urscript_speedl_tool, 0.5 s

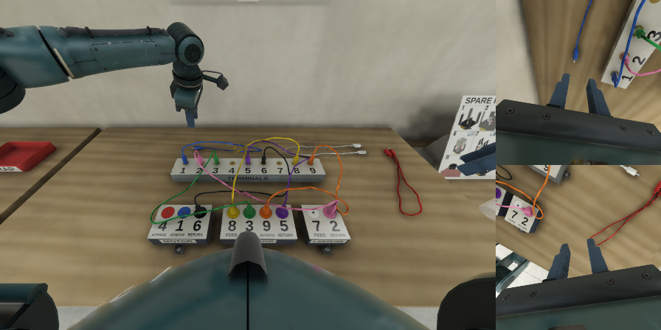R 413 216 216, -23 94 27, 75 0 66, 30. L -174 272 465, -20 96 21, -5 21 -98, 30. Base. Head 0 46. Camera 432, 0 72 70, 100 0 0

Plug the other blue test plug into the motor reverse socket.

speedl(in_tool([0.000, 0.000, 0.000, 0.00, 0.00, 0.00]), a=5) # right
rq_move(187) # right
speedl(in_tool([0.071, -0.031, 0.074, -0.11, -0.67, 0.29]), a=5) # left
rq_move(187) # left
set_base([0.000, 0.000, 0.000])
set_head([0.00, 0.00])
